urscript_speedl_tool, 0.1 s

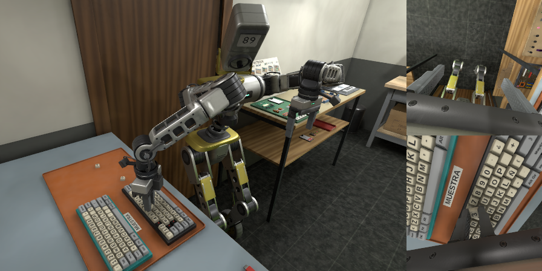R -148 564 573, 0 100 0, 22 0 98, 17. L 358 376 768, 0 100 0, -82 0 -57, 110. Base. Camera 619, 2 47 88, 100 -4 0

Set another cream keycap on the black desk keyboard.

speedl(in_tool([-0.124, -0.066, 0.007, -0.02, 0.03, 1.39]), a=5) # right
rq_move(230) # right
speedl(in_tool([0.000, 0.000, 0.000, 0.00, 0.00, 0.00]), a=5) # left
rq_move(0) # left
set_base([0.000, 0.000, 0.00])
